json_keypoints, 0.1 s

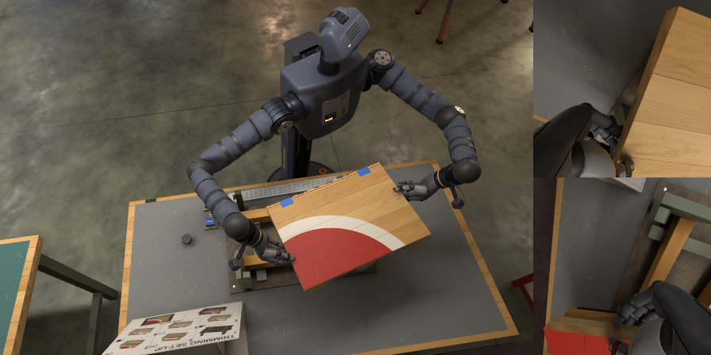R 500 -449 314, 67 69 -29, -19 -21 -96, 16, tips 15 34 123, 22 61 125, 4 68 128, -13 70 123, -28 75 110. L 493 -9 317, -66 -69 -31, -20 -23 95, 19, tips 14 -37 123, 22 -71 127, 2 -72 127, -12 -57 121, -28 -59 109. Base. Camera 749 -626 1339, -46 23 -86, 51 86 -5
{"right": {"points": [419.8, -531.1, 347.8, 503.2, -444.7, 330.8, 496.3, -452.3, 296.3], "thumb": [14.8, 33.6, 123.2], "index": [21.7, 61.2, 125.3], "middle": [3.9, 68.0, 127.6], "ring": [-12.6, 69.7, 123.0], "little": [-27.6, 74.6, 109.6]}, "left": {"points": [571.8, 74.2, 353.7, 489.2, -13.1, 335.4, 497.1, -3.9, 298.0], "thumb": [14.2, -36.7, 122.8], "index": [21.9, -70.5, 127.5], "middle": [2.4, -71.6, 126.8], "ring": [-12.3, -57.0, 121.2], "little": [-27.6, -59.4, 109.4]}, "base": [0.0, 0.0, 0.000]}

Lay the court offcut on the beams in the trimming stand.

{"right": {"points": [417.5, -526.9, 356.6, 499.0, -441.2, 333.6, 495.0, -445.5, 313.2], "thumb": [18.0, 60.5, 111.2], "index": [20.1, 42.7, 118.1], "middle": [4.6, 50.3, 120.4], "ring": [-12.4, 59.9, 120.0], "little": [-27.5, 72.1, 109.6]}, "left": {"points": [568.6, 74.6, 361.5, 487.9, -11.4, 336.3, 492.9, -6.1, 313.5], "thumb": [20.1, -60.9, 111.7], "index": [19.9, -41.6, 118.1], "middle": [4.0, -54.5, 120.8], "ring": [-12.3, -58.2, 122.0], "little": [-27.8, -60.0, 109.4]}, "base": [-19.8, 0.9, -0.101]}
